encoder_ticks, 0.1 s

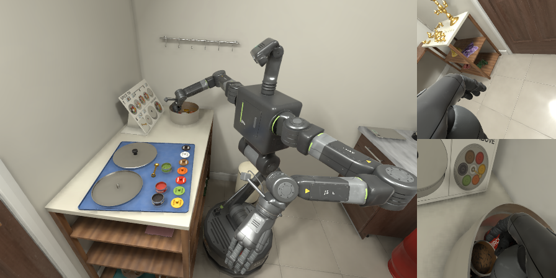R joints 92 104 -113 98 47 -71 99, 246 -696 45, 0 0 -100, -1 -100 0, 39, tips 15 9 124, 14 84 125, 6 43 74, -10 41 66, -21 40 59. L joints 81 97 -80 124 62 -65 53, 377 451 168, 0 0 -100, -94 -34 0, 96, tips 15 12 123, 21 -106 124, 4 -106 125, -13 -107 122, -28 -104 102. Torso joints 328. Base. Camera 620 681 747, -37 -75 -55, -91 41 5
3100,3231,767,3163,2583,1245,3179,39,15,9,124,14,84,125,6,43,74,-10,41,66,-21,40,59,2968,3152,1139,3457,2757,1310,2656,96,15,12,123,21,-106,124,4,-106,125,-13,-107,122,-28,-104,102,328,0,0,2048

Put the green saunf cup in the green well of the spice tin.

3132,3259,830,3188,2599,1173,3112,41,15,7,124,14,86,125,6,43,74,-10,41,65,-22,40,59,2968,3152,1139,3457,2756,1310,2656,96,15,12,123,21,-106,124,4,-106,125,-13,-107,122,-28,-104,102,329,0,0,2048
